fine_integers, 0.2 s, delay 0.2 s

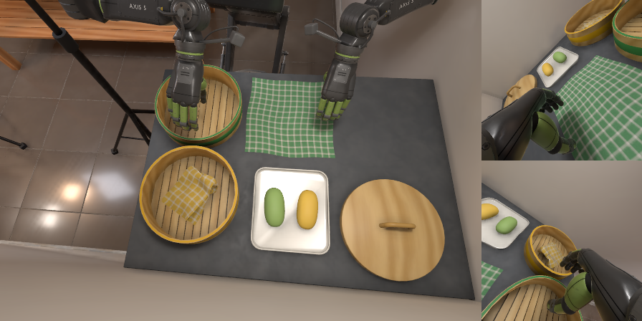R 506 -9 161, 10 -1 -99, 99 -1 10, 69, tips 15 4 125, 21 89 125, 4 89 125, -12 90 122, -27 91 108. L 361 311 77, -4 0 -100, -100 4 4, 70, tips 15 -4 125, 21 -89 125, 4 -89 125, -13 -89 121, -28 -92 108. Base. Camera 803 195 742, -31 -11 -94, -22 98 -4
50650,-915,16057,21788,21499,971,6941,1518,432,12455,2090,8865,12503,429,8882,12524,-1241,8959,12186,-2724,9113,10812,36135,31091,7730,21563,-22402,-482,6990,1488,-423,12451,2131,-8931,12497,401,-8896,12513,-1274,-8934,12127,-2764,-9156,10841,0,0,0

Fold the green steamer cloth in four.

43765,7919,12915,20560,23376,414,6894,1531,471,12440,2087,8881,12502,433,8897,12526,-1235,8918,12173,-2715,9117,10810,35967,34034,8084,22053,-22197,-44,7001,1504,-394,12437,2129,-8926,12495,405,-8901,12508,-1271,-8953,12127,-2758,-9176,10837,-10,-19,-5
